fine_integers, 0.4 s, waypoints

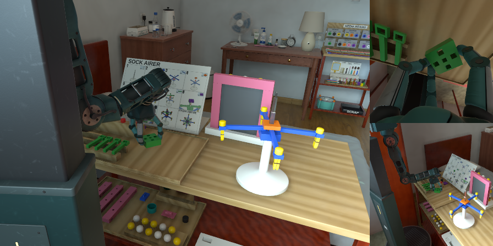R 356 -131 857, 1 1 -100, -48 -87 -1, 41, tips 0 -10 153, 57 33 155, -9 5 152. Base. Camera -529 -294 1340, 91 1 -42, 3 -100 3
35578,-13144,85693,-30310,7835,-165,4084,0,-1023,15264,5651,3262,15517,-926,535,15214,0,0,0

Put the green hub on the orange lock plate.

36289,-25271,94166,-27549,14781,-210,2596,0,-760,15157,4541,2614,15615,-643,344,15058,6,0,5
